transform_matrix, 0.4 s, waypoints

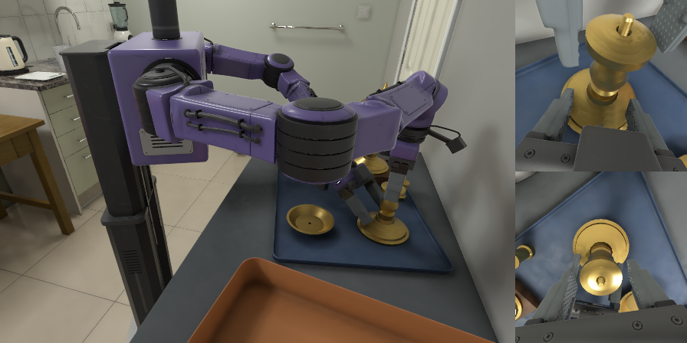R 541 -250 978, 0 0 -100, -57 -82 0, 68. L 527 -228 890, 42 -70 -58, -85 -52 0, 72. Base. Camera 158 -784 1351, 12 86 -50, 99 -13 1
right matrix: 0.823 -0.568 -0.002 0.541 -0.568 -0.823 0.000 -0.250 -0.002 0.001 -1.000 0.978; gripper: 0.068
left matrix: 0.303 -0.853 0.424 0.527 -0.495 -0.521 -0.695 -0.228 0.814 0.001 -0.580 0.890; gripper: 0.072
base: 0.000 0.000 0.000

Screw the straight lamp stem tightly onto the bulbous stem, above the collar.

right matrix: 0.842 -0.539 -0.002 0.543 -0.539 -0.842 0.000 -0.250 -0.002 0.001 -1.000 0.998
left matrix: 0.308 -0.853 0.423 0.528 -0.501 -0.523 -0.690 -0.228 0.809 0.001 -0.588 0.885
